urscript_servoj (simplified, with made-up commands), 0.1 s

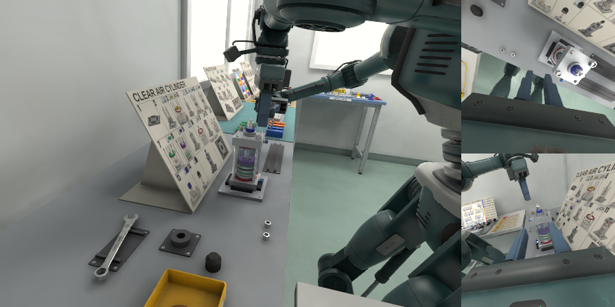R joints 29 68 -51 85 -12 71 -112, 424 -256 967, 12 99 -1, 99 -12 0, 40. L joints 94 19 -92 101 92 -89 -86, 414 18 1000, 2 0 -100, 20 -98 0, 21. Torso joints 416. Base. Camera 376 608 1143, 16 -92 -37, -98 -20 7
right: servoj([0.5031, 1.1815, -0.8964, 1.4897, -0.2045, 1.2342, -1.9542])
right: rq_move(161)
left: servoj([1.6420, 0.3327, -1.6001, 1.7674, 1.6131, -1.5524, -1.5054])
left: rq_move(205)
set_torso([0.416])
set_base([0.000, 0.000, 0.0000])

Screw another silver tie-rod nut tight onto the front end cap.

right: servoj([0.5047, 1.1849, -0.8953, 1.4943, -0.2034, 1.2322, -1.9503])
left: servoj([1.6095, 0.4832, -1.6358, 1.9418, 1.5744, -1.5271, -1.0276])
set_torso([0.414])
set_base([0.000, 0.000, -0.0002])
